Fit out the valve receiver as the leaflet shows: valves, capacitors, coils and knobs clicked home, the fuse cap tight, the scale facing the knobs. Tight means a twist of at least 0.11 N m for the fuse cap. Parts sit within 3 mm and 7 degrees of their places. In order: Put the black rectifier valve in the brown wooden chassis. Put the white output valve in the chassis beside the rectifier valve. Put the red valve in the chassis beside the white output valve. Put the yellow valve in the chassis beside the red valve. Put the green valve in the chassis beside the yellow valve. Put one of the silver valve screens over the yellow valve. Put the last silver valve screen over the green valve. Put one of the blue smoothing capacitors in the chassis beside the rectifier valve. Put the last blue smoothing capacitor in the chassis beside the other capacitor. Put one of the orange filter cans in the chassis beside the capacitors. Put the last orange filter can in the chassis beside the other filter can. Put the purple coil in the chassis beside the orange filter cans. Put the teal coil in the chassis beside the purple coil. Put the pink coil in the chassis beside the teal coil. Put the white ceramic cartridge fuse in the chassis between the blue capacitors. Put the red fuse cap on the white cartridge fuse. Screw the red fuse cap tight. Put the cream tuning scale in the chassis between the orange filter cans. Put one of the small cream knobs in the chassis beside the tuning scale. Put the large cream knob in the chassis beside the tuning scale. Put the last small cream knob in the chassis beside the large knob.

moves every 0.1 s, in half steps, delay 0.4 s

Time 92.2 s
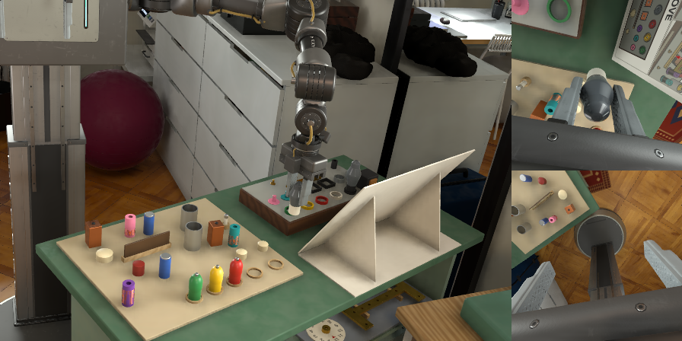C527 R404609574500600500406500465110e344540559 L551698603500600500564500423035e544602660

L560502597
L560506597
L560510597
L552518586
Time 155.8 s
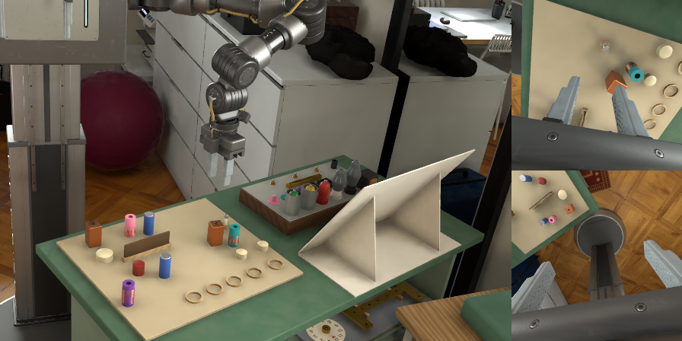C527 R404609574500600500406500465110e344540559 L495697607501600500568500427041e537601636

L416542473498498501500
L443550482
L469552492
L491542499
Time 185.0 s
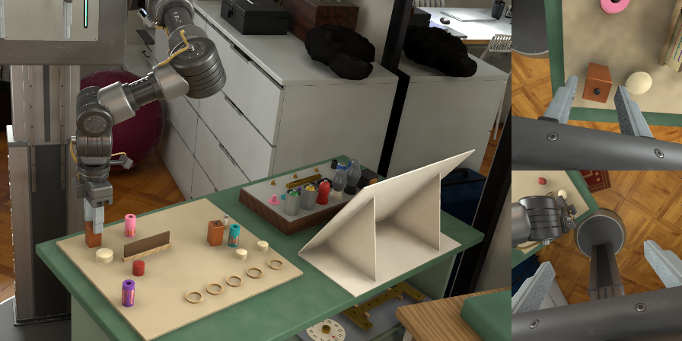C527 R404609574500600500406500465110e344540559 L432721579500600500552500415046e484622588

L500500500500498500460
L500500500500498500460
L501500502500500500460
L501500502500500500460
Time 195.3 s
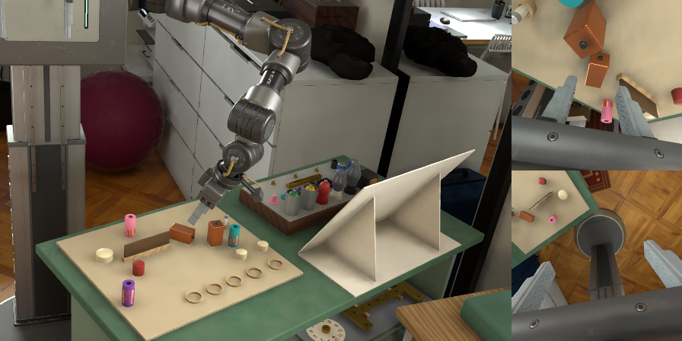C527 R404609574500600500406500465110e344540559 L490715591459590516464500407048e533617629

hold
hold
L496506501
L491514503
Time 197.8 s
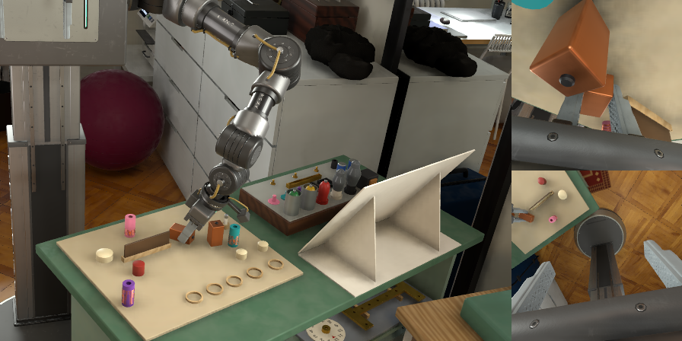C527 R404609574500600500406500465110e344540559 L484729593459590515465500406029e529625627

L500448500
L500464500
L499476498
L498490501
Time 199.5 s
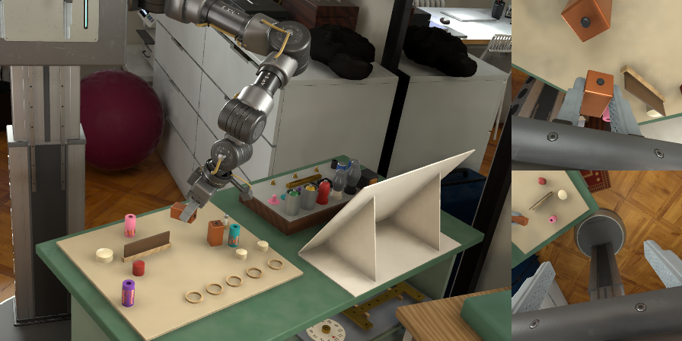C527 R404609574500600500406500465110e344540559 L484714594460590515464500407029e533616630

L508500512488528479500e495480487
L508500512486528479500
L510500511486528479500
L510502511486530479500
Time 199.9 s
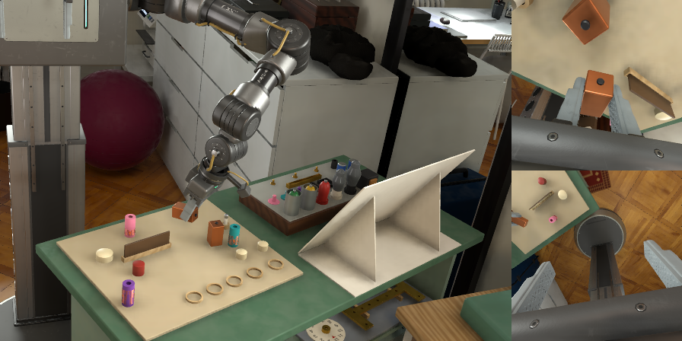C527 R404609574500600500406500465110e344540559 L485714595470594515454500411029e532615628

L510500509484530480500
L508500510483530481500
L508500510481528483500
L508500510481528483500
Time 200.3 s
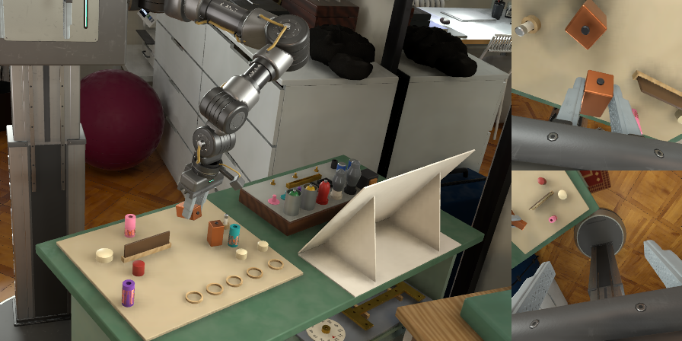C527 R404609574500600500406500465110e344540559 L487715597487599510437500422029e532612627

L508500510480528486500
L506498511478530487500
L505498509478530487500
L505498507476530487500
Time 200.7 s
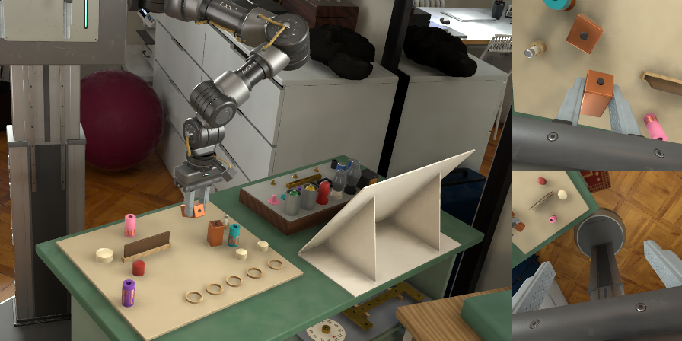C527 R404609574500600500406500465110e344540559 L489715599501600499422500437029e532612627

L505500507477530489500
L503500509476530492500
L503498508476528494500
L503498509475528494500
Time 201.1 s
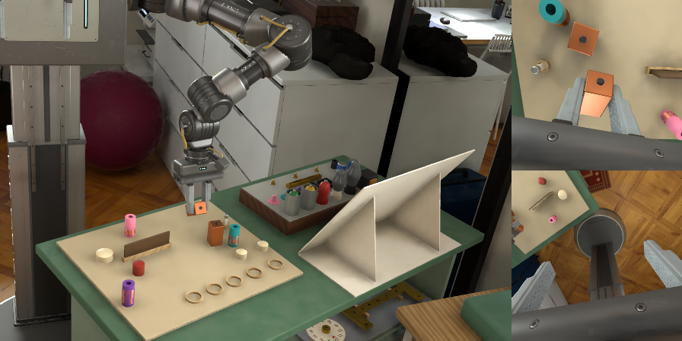C527 R404609574500600500406500465110e344540559 L490715601509598483411500455029e535614633

L501498508475530494500
L501496508473530497500
L501494508474530499500
L503492508472528499500
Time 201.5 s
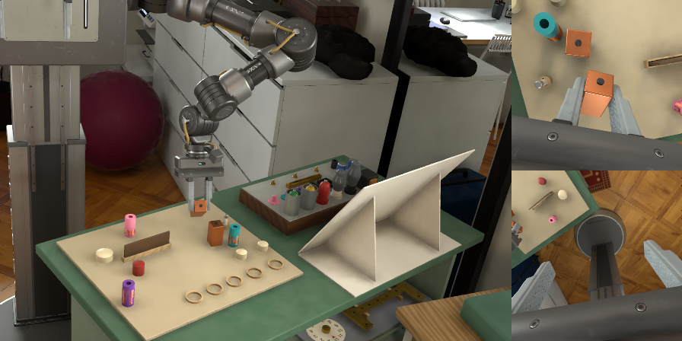C527 R404609574500600500406500465110e344540559 L491714602509593465403500474029e540619648

L502492506472528499500
L502494506470530500500
L500494506471530502500
L498494507472530504500
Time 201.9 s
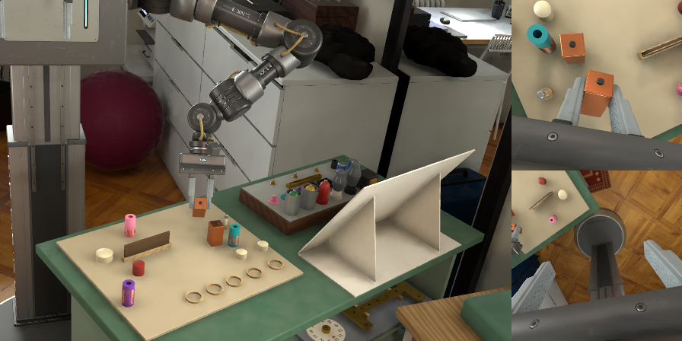C527 R404609574500600500406500465110e344540559 L491714604503586449400500494029e543624672

L497494510472530506500
L495494510473530507500
L496494512476530509500
L496494512476530509500e499494509
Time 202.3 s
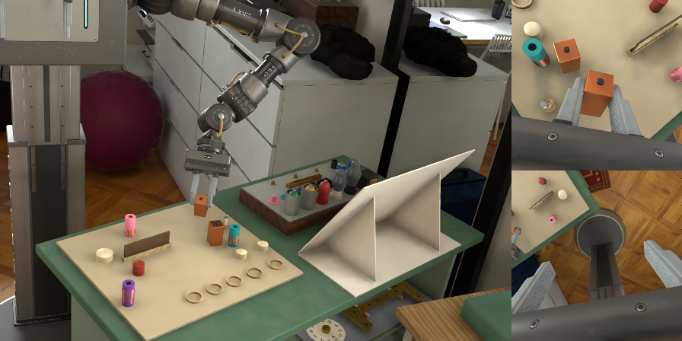C527 R404609574500600500406500465110e344540559 L492713606491575434401500514029e542624684

L496494512476530511500
L498496511476528511500
L498504511481524511500
L496514512484522510500
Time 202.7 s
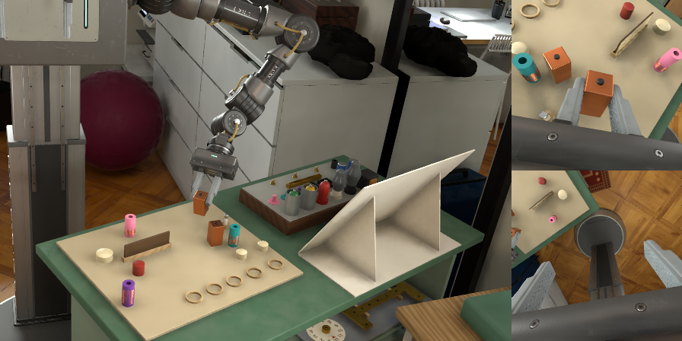C527 R404609574500600500406500465110e344540559 L491712608472561426406500535029e542623689

L496526508489514506500
L497536503495508504500
L500532500498502501500
L500522500
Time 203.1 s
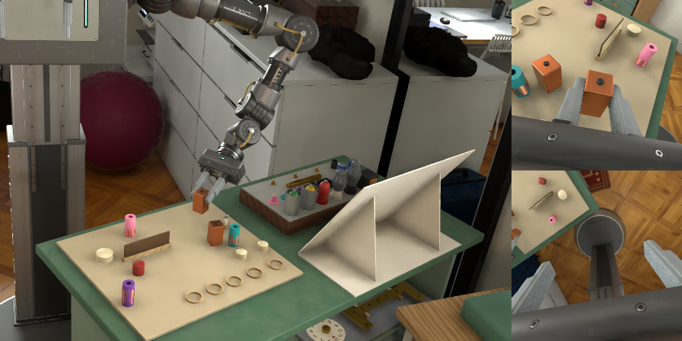C527 R404609574500600500406500465110e344540559 L490712610454547424414500551029e541625688

L500510500
hold
hold
hold
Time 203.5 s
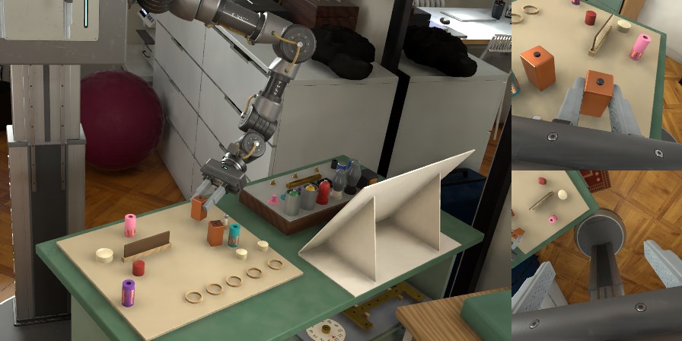C527 R404609574500600500406500465110e344540559 L490718611449543425417500556029e540630685

L500504500
L501508502
L501510502
L501508502498500501500
L500508500
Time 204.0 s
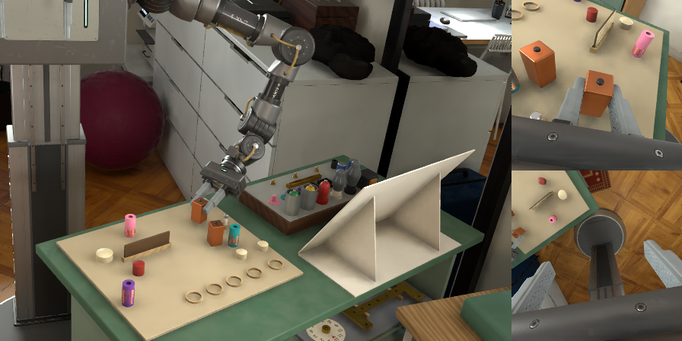C527 R404609574500600500406500465110e344540559 L490719611450543425417500556029e540631685

L498508501500500500515
L498504501500500500513
hold
L500500500
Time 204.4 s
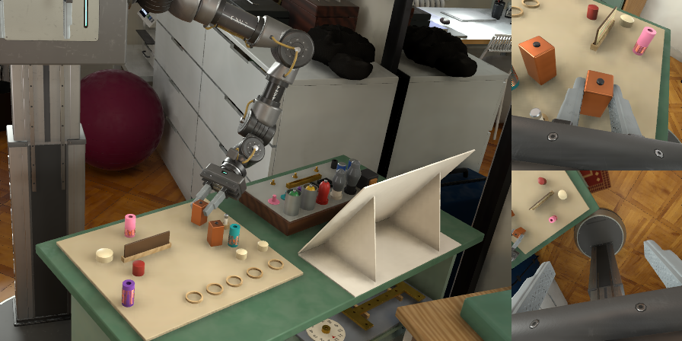C527 R404609574500600500406500465110e344540559 L490721611450542425417500556029e539632684

hold
L504496505
L509490514
L518484527502500499500
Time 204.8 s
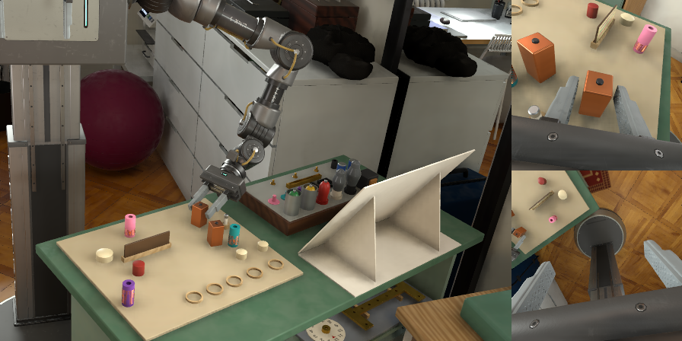C527 R404609574500600500406500465110e344540559 L490722611450542425417500556042e539633684

L523478536504500499500
L523476534514500491500
L516476526524500485500
L507480513529500481500
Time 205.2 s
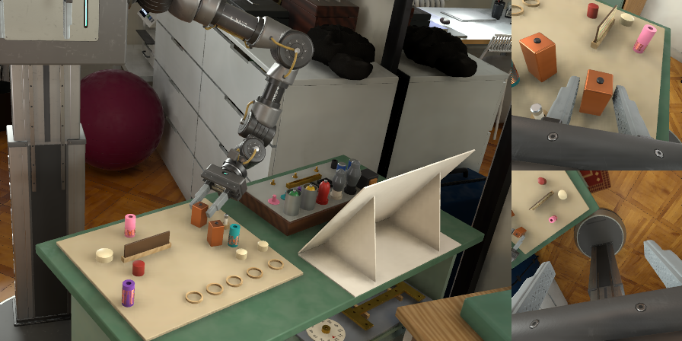C527 R404609574500600500406500465110e344540559 L492721613450542425417500556042e540631686

L499486503531500480500
L497488499533502480500
L499486498532502478500
L499486498532500478500
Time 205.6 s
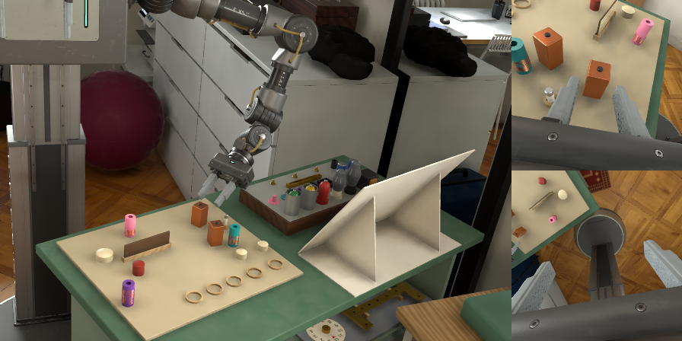C527 R404609574500600500406500465110e344540559 L496716619453554430417500555042e542619693

L497488497533500480500
L497488497533500480500
L496488495532500478500
L496488495532500478500e511496424
